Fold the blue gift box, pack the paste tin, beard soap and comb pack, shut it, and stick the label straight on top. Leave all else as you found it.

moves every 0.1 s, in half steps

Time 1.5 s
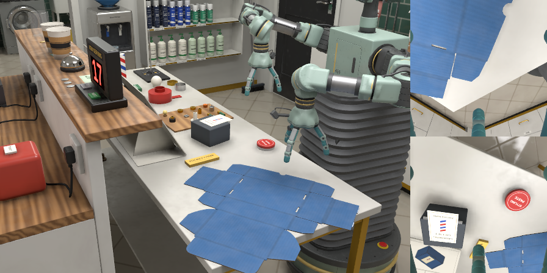C525 R548636670500600500534500406142t500418647i571541647m429541647e545575741 L570653564500600500466500594142t500582647i571459647m429459647e639596546

R502498504 L501496502
L483510492
L457530473
L433550457
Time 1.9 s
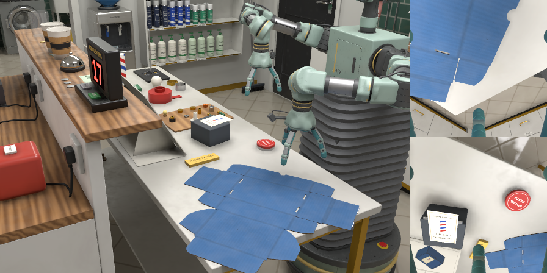C525 R548636670500600500534500406142t500418647i571541647m429541647e545575741 L567655561500600500466500594142t500582647i571459647m429459647e637597547

R501498502 L420560448
L416564448
L418568449
L433576457
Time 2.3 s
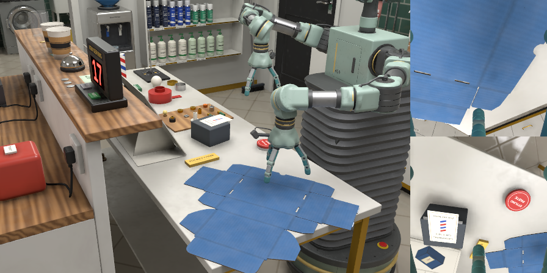C525 R548636670500600500534500406142t500418647i571541647m429541647e545575741 L553666552501600501466499594142t500582647i571459647m429459647e625602552

L457590471
L478586486
L491568495
L503542501498506501500
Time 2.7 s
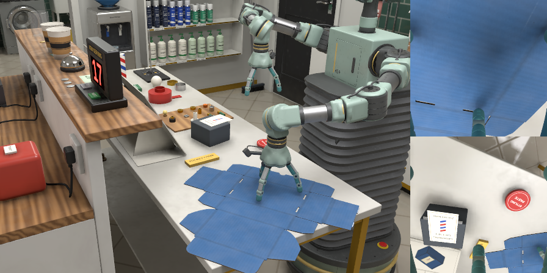C525 R548636670500600500534500406142t500418647i571541647m429541647e545575741 L548680549500600500466500594142t500582647i571459647m429459647e618609556

L512520501498514501500
L519506503498520501500
L522502501500524500500
L524502500500526500500
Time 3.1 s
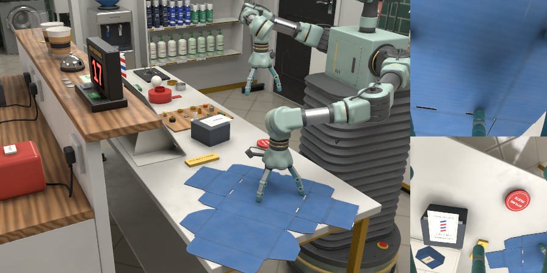C525 R548636670500600500534500406142t500418647i571541647m429541647e545575741 L551681550500600500476500597142t500583646i572458646m429460647e620610555

L523500498500528500500
L524500500500528500500i498502501
L524500500500528500500
L526500499500528500500t500498501m501499500
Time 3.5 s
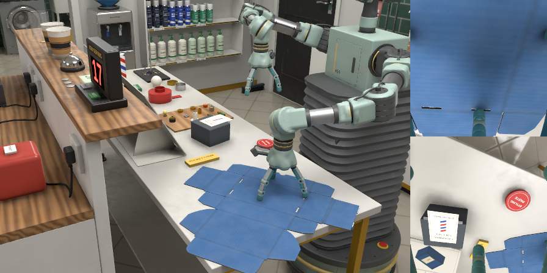C525 R548636670500600500534500406142t500418647i571541647m429541647e545575741 L554681549500600500491500600142t500583646i572458646m429460647e623610553

L525500498500528500500
L523502498500528500500i498502501
L523502498500526500500m500498500
L523502498500526500500
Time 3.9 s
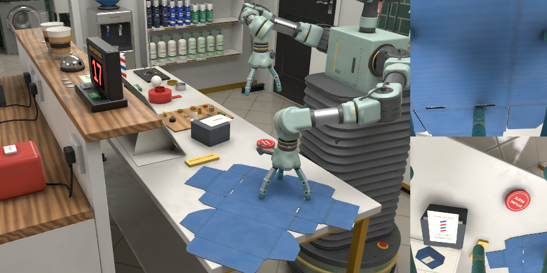C525 R548636670500600500534500406142t500418647i571541647m429541647e545575741 L557681549500600500505500600142t500582647i571459646m429459647e627609552

L524502500499528498500m500498500
L523502498499528498500t500499500
L523502498500528500500
L522502499500522500500
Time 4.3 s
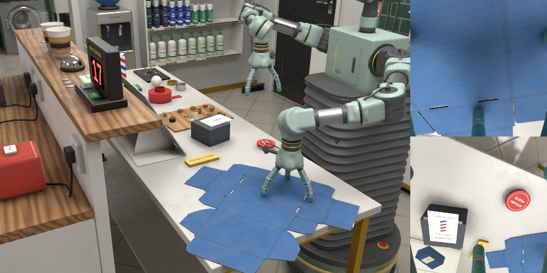C525 R548636670500600500534500406142t500418647i571541647m429541647e545575741 L560681549500600500520500598142t500582646i571459646m429459647e629608550

hold
hold
Li498502502
hold
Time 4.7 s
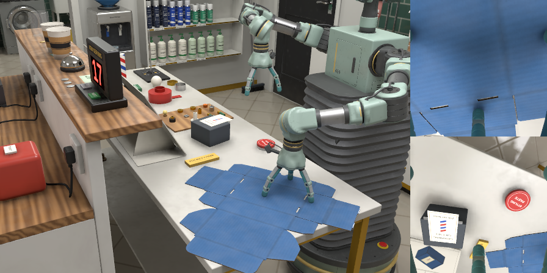C525 R548636670500600500534500406142t500418647i571541647m429541647e545575741 L561681549500600500523500597142t500582647i571459647m429459647e631608549

L504502500500502500500
Li497502501
hold
L504494500500498500500
L504468500500490500500
L504436500500474500500
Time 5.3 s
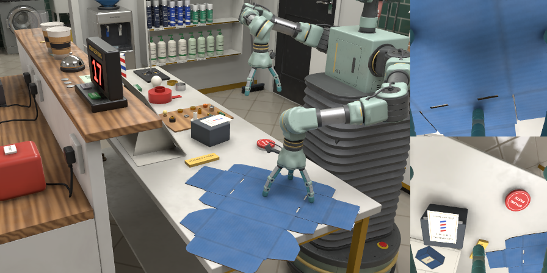C525 R548636670500600500534500406142t500418647i571541647m429541647e545575741 L561680548500600500522500598142t500582647i570460647m429458647e631608549

L501402502500446500500i500499500m500501500
L502386504500420500500t500501500i502499499
L502378504500404500500i502499499
L502384504500404500500
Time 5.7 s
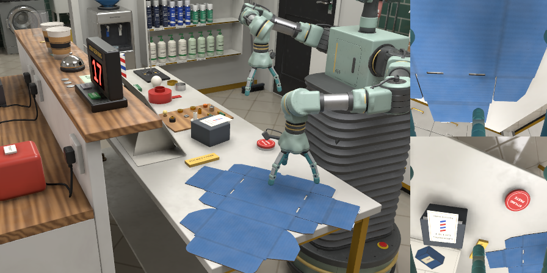C525 R548636670500600500534500406142t500418647i571541647m429541647e545575741 L561664548500600500485500599142t500582647i570460647m429459647e632600549

L502416504500430500500
hold
hold
hold
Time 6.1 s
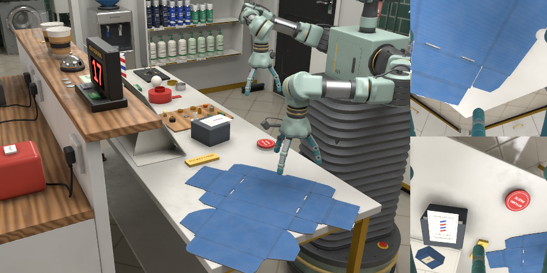C525 R548636670500600500534500406142t500418647i571541647m429541647e545575741 L561654548500600500457500590142t500582647i571459647m429459647e632596549

hold
hold
B501503501
B505511504
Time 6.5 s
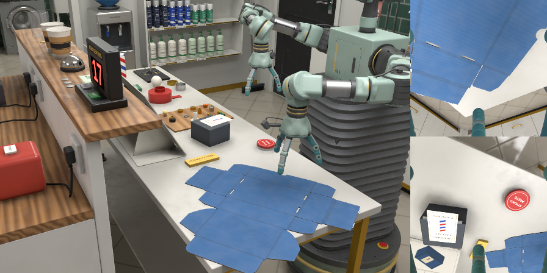C525 R548636670500600500534500406142t500418647i571541647m429541647e544575740 L561653548500600500456500590142t500582647i571459647m429459647e632596548

B511522507
B516533510
L501506488502500499500 B520542513
B523549516
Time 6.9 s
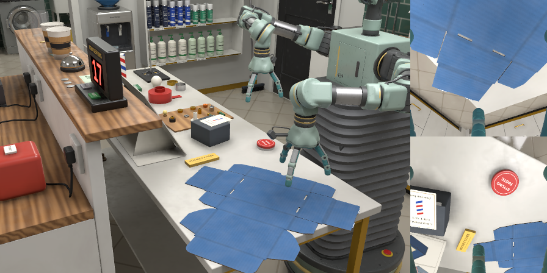C525 R547636653500600500537500407142t500418647i571541647m429541647e542575722 L564654531500600500454500589142t500582647i571459647m429459647e635596533

B525555518
B526558519
B527559519
B527557518
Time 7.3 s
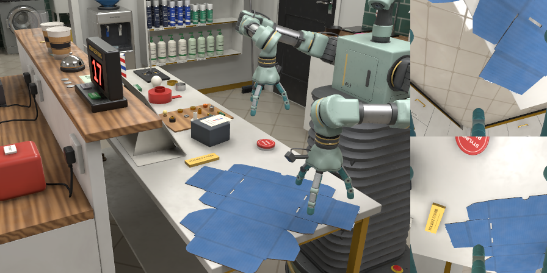C525 R547636614500600500543500410142t500418647i571541647m429541647e538575689 L572654494500600500448500586142t500582647i571459647m429459647e642596505

B525554517
B522548515
B519540513
B515531510
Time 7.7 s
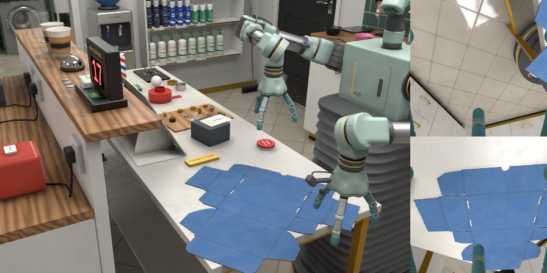C525 R549636587500600501547500412142t500418647i571541647m429541647e536575660 L579654468500600500444500583142t500582647i571459647m429459647e648596481

B510521507
B505510504
hold
hold
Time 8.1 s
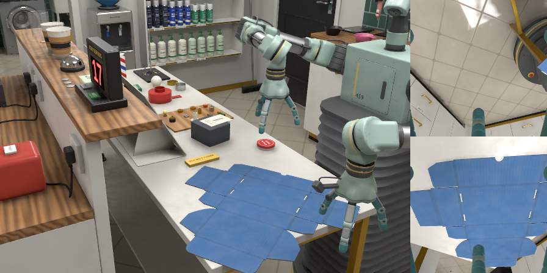C525 R549636583500600500548500412142t500418647i571541647m429541647e536575652 L580654464500600500444500583142t500582647i571459647m429459647e651595475

hold
hold
hold
hold
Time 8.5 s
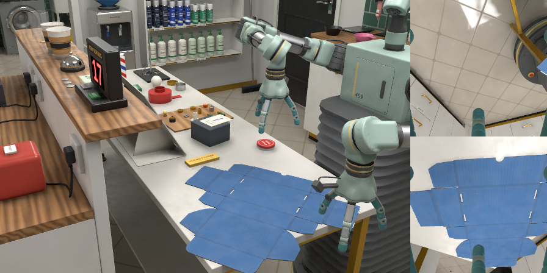C525 R549636582500600500548500412142t500418647i571541647m429541647e536575652 L580654464500600500444500583142t500582647i571459647m429459647e650596475

hold
hold
hold
hold
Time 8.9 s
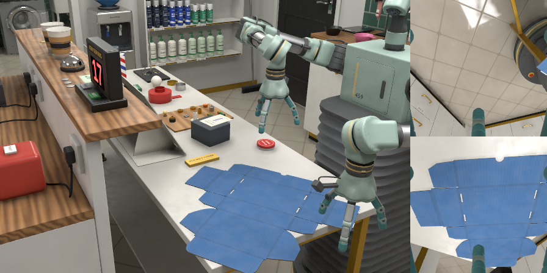C525 R549636583500600500548500412142t500418647i571541647m429541647e536575652 L580654464500600500444500583142t500582647i571459647m429459647e650596475

hold
hold
Lt500491504i495502502m504503502
Lt500465510i479510508m519512508
Lt500434507i458520510m539523510
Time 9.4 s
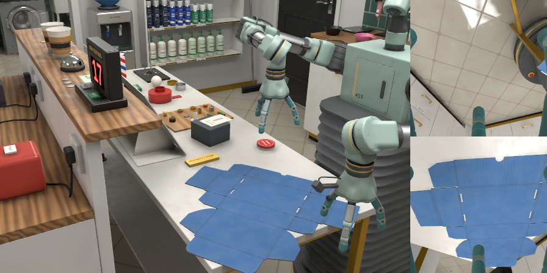C525 R549636583500600500548500412142t500418647i571541647m429541647e536575652 L580654464500600500444500583131t500570652i565462649m435463650e650596475

Lt500413490i448526506m548528506
Lt500419473i463518502m535521502
Lt500450475i481509499m519511499
Li493503499
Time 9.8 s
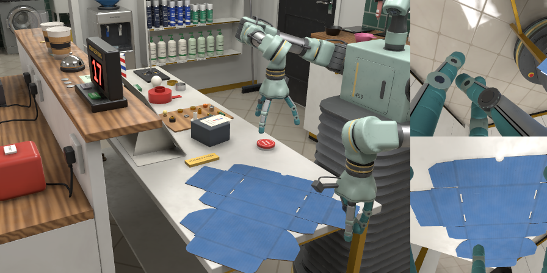C525 R549636583500600500548500412142t500418647i571541647m429541647e536575652 L580654464500600500444500583033t500478639i520484657m477488657e650596475

Lt500497497i496503498m504502498
Lt500507505i494506490m507504490
Lt500525515i495507473m509505472
Lt500525513i504502458m500499458
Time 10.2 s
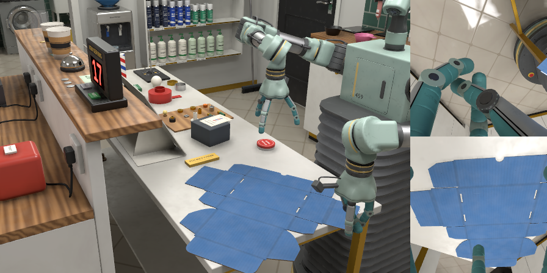C525 R549636583500600500548500412142t500418647i571541647m429541647e536575652 L580654464500600500444500583014t500477638i508493645m490495644e650596475

Lt500520509i508498464m493496464
Lt500516507i503496479m496495480
Lt500508503i502497492m497497495
Lt500506502i502499497m499498497
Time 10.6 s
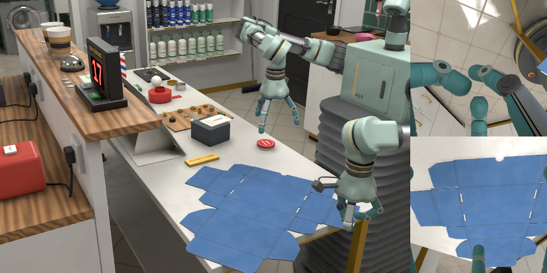C525 R549636583500600500548500412142t500418647i571541647m429541647e536575652 L580654464500600500444500583010t500496645i515491611m484491611e650596475

Lm499499497
Rt500509504i496498502m504498502 Lt500503501
Rt500540510i480490508m519489508
Rt500571506i459480510m540477510
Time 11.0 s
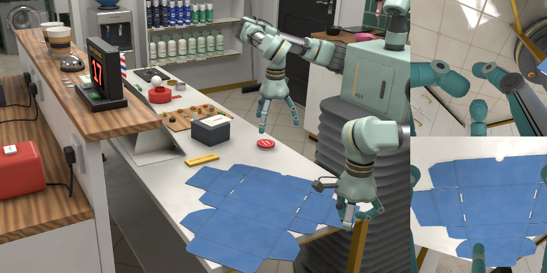C525 R549636583500600500548500412131t500432652i565538649m434538649e536575652 L580654464500600500444500583009t500500647i516491608m483490608e650596475

Rt500591486i448475506m549471506
Rt500576473i463482502m535479502
Rt500544477
hold
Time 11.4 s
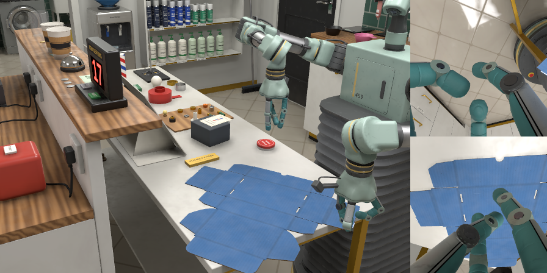C525 R549636583500600500548500412035t500528634i518515656m479512656e536575652 L580654464500600500444500583009t500500647i517491608m483490608e650596475

Rt500502499i497498498m504498498
Rt500490507i495495490m507496490
Rt500478512i494493473m506497472
Rt500472513i503497458m500500459
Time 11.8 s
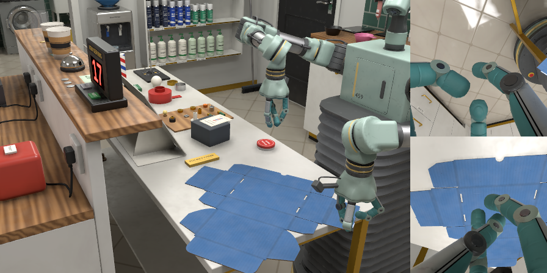C525 R549636583500600500548500412014t500522639i509508645m490505644e536575652 L580654464500600500444500583009t500500647i517491608m483490608e650596475

Rt500480508i508502464m494504467
Rt500481508i504504480
Ri502503492m498503491
Rt500496501i501501497m498501496
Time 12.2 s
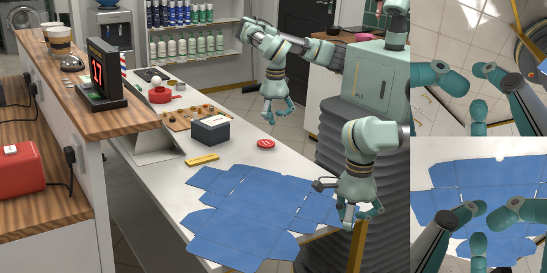C525 R549636583500600500548500412009t500502646i516509611m485509611e536575652 L580654464500600500444500583009t500500647i517491608m483490608e650596475

Rm499501497 L502496504
R484504494496500502500t500499500 L506498524502478499500
R461512482489498505500 L514500551507446495500
R440522474483498505500 L520502574510418493500
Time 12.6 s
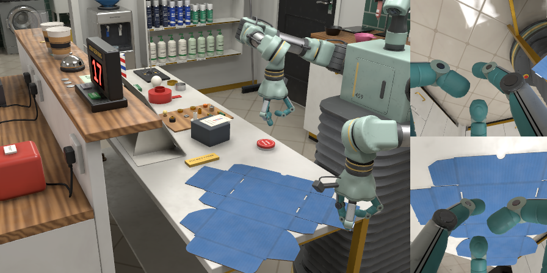C525 R547637581500600498548499412009t500500647i516509609m484510608e535576652 L581654467501600501435500576009t500500647i517491608m483490608e651596475

R429524468481496506500 L523502586512404493500
R426526467481498506500 L524502590511400491500
R427526464480496509500 L525500592513398490500
R427526464480498509500 L525502592514396492500
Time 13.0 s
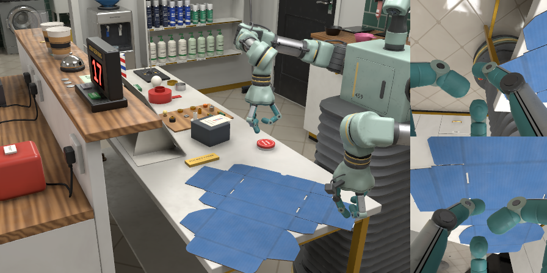C525 R535641575497599488549491414009t500500647i516509608m484510608e534581653 L584655481502600508405500532009t500500647i517491608m483490608e654600474

R427526464480498509500 L525502592514396492500
R426526465480498509500 L525502592514396492500
R427526464480496509500 L525502592513396490500
R426526465480496509500 L525502592512396488500
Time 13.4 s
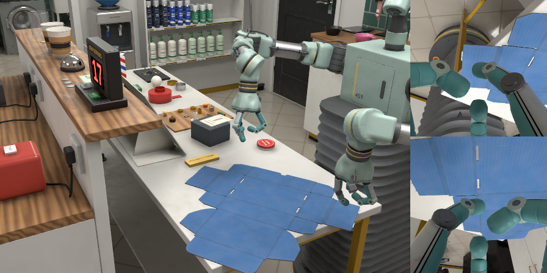C525 R523646569492597477551484416009t500500647i516509608m484510608e533588653 L588656495499599517403504475009t500500647i517491608m483490608e658606473

R427528464479496507500 L524502590512398484500
R427526464479498507500 L524502590514400478500
R427528464479498507500 L523502588515400474500
R427526464480498509500 L523504588516400471500
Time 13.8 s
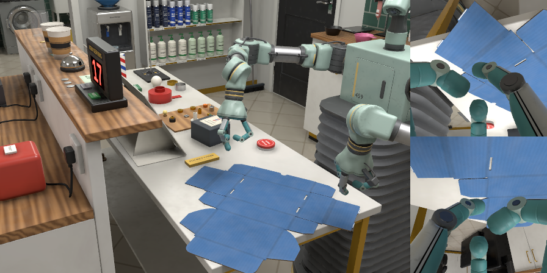C525 R511650562490594466553477419009t500500647i516509608m484510608e532595651 L592657510498597523432516428009t500500647i517491608m483490608e658612473

R426526465480498509500 L523504588516400471500
R426526465480498509500 L523504588516400471500
R428528466480496509500 L525502587516400471500e487562515
R433534466480496509500 L525502587518400470500
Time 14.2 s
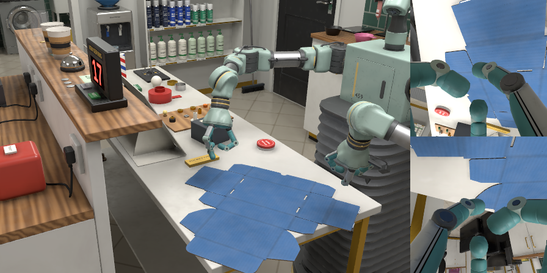C525 R499655555486589456556470423009t500500647i516509608m484510608e532602648 L595657524499595531483530406009t500500647i517491608m483490608e656620475

R439544470482498508500 L525504587518402470500
R453558477 L522520584517410473500
R472572486493500503500 L521540578514420476500
R487582495 L515574559510442483500
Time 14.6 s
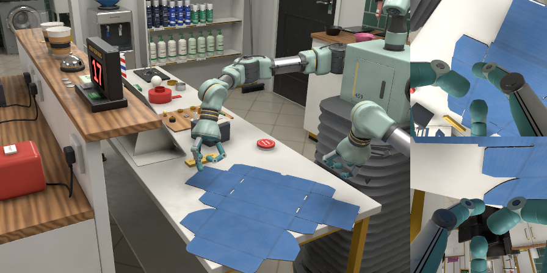C525 R490664551484585449558466426009t500500647i516509608m484510608e533610643 L599660537495593537535537414009t500500647i517491608m483490608e655632478

R496584500498500501500 L509602535
R501566502 L505594517
L503562507
R503514503
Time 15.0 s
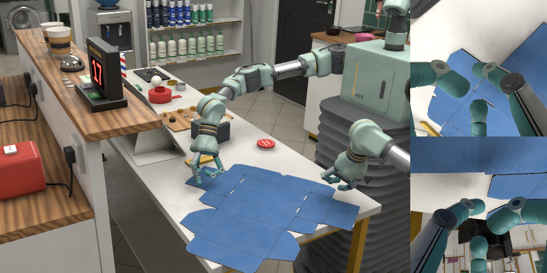C525 R490675550484584449558466426009t500500647i516509608m484510608e534618642 L600675542494592539549537421009t500500647i517491608m483490608e659642481

hold
hold
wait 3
R503496503 L501496502
R504494505 L501494502
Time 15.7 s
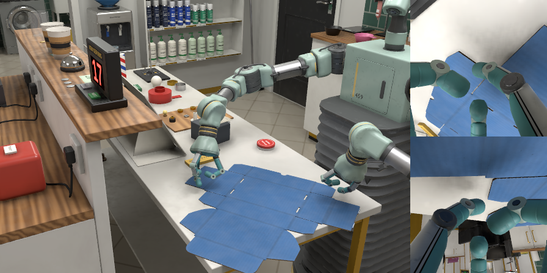C525 R490676550484584449558466426009t500500647i516509608m484510608e534618642 L600676542494592539549537421009t500500647i517491608m483490608e659642482

hold
hold
hold
R503510501 L501510502
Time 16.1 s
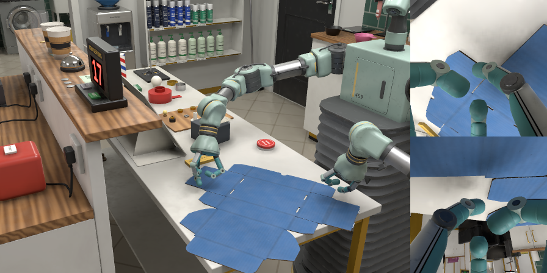C525 R490676551484584449558466426009t500500647i516509608m484510608e534618642 L600676542494592539549537421009t500500647i517491608m483490608e659642482

R503524503 L499524503
R505532502 L499532503
R506528504501500497500 L496528502
R511516504 L493518499
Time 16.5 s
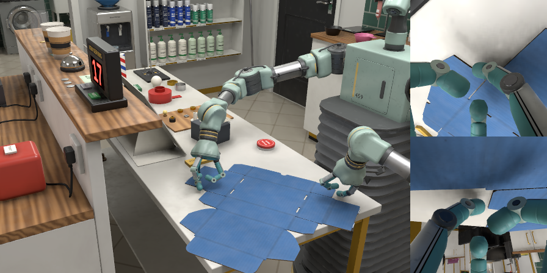C525 R490680551484585449558466426009t500500647i516509608m484510608e535620642 L599680542494592539549537421009t500500647i517491608m483490608e660644482

R513508505502500495500 L488510499
R518502507504500494500 L485502496
R519500509504500494500 L482500495
R518498512504500494500 L488498492
